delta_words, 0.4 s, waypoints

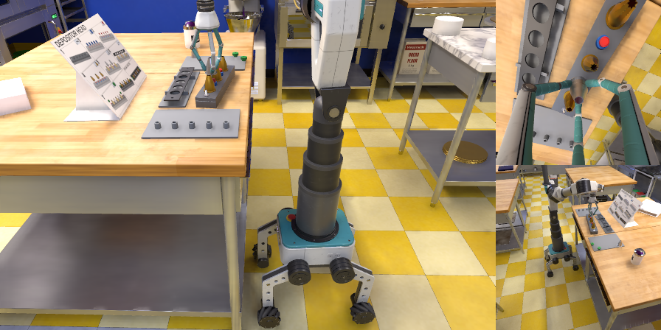R -146 435 1289, 0 100 1, 98 0 -20, 30, tips 0 -21 199, 19 11 199, -19 11 199. Base. Camera 1438, -1 56 83, 100 2 0

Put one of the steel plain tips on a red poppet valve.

R right 1 down 12 near 2 tipaway 0 close 15t500512496i483491494m518489494 B500500500
